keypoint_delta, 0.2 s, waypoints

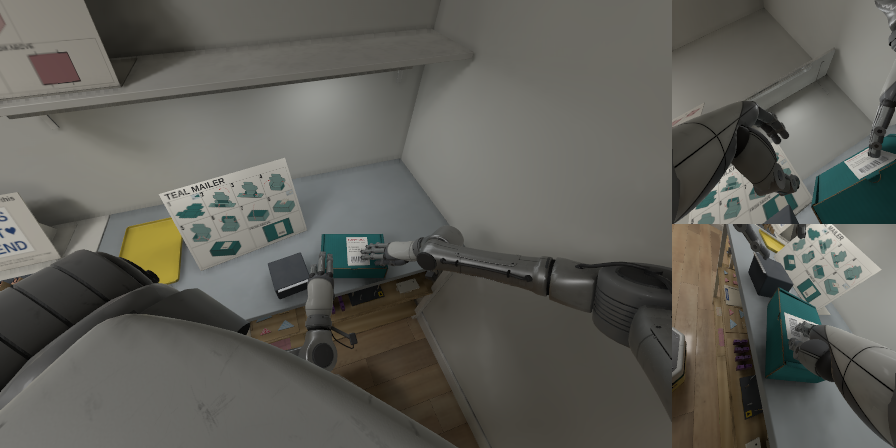R 192 751 393, 4 100 -1, -90 4 43, 40, tips 30 104 101, 29 155 104, 4 166 110, -19 157 105. L -29 647 341, -1 51 86, 1 86 -51, 59, tips 12 -13 134, 25 -88 135, 7 -88 135, -11 -44 72. Base. Head 28 52. Camera 817, 0 79 62, 100 0 0

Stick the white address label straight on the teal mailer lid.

R499481488507498496515503491t500500500i500500500m505496504r501500500 L499500500500496503500504498t500500500i500500500m500500500r500500500 B500500500 E500500
